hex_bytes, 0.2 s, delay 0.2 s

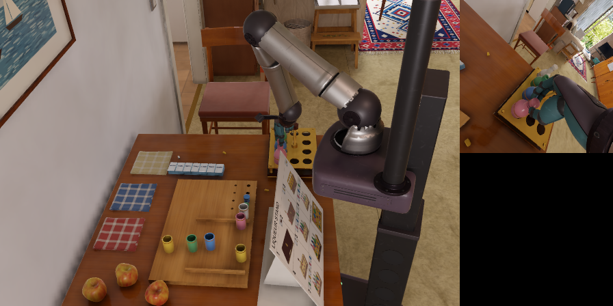R 122 1052 1435, 0 100 0, -7 0 100, 17, tips 15 31 124, 23 63 125, 6 63 124, -10 43 56, -22 42 51. Base. Camera 1200, -4 61 79, 100 7 0

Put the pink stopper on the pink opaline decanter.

80A8067E0800800800D2A7F379880E80B84B810800835803800800800800800800800800800
